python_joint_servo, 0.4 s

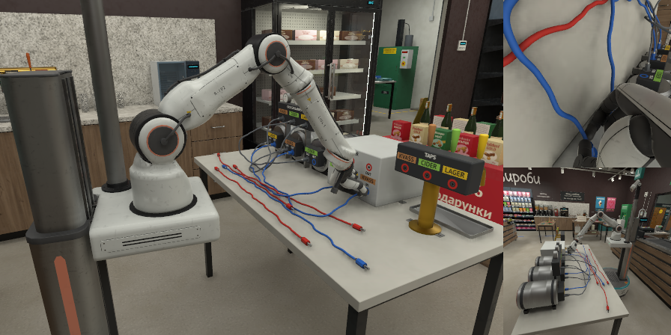R joints -9 52 92 -67 -30 -24, 804 197 843, 80 -7 -60, -14 94 -30, 0, tips 27 54 155, 26 77 157, 10 63 90, -14 61 80, -31 59 73. Torso joints 591. Base. Camera 40 -839 1362, 28 91 -32, 95 -30 -1
arm.servo_j([-0.163, 0.910, 1.601, -1.164, -0.522, -0.417])
arm.gripper.move(0.000)
arm.move_thumb(0.027, 0.054, 0.155)
arm.move_index(0.026, 0.077, 0.157)
arm.move_middle(0.010, 0.063, 0.090)
arm.move_ring(-0.014, 0.061, 0.080)
arm.move_little(-0.031, 0.059, 0.073)
torso.move(0.591)
base.move(0.000, 0.000, 0.000)

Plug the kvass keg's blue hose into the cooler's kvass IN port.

arm.servo_j([-0.163, 0.907, 1.605, -1.150, -0.523, -0.429])
arm.gripper.move(0.008)
arm.move_thumb(0.023, 0.045, 0.154)
arm.move_index(0.024, 0.089, 0.156)
arm.move_middle(0.009, 0.062, 0.104)
arm.move_ring(-0.014, 0.057, 0.089)
arm.move_little(-0.031, 0.056, 0.081)
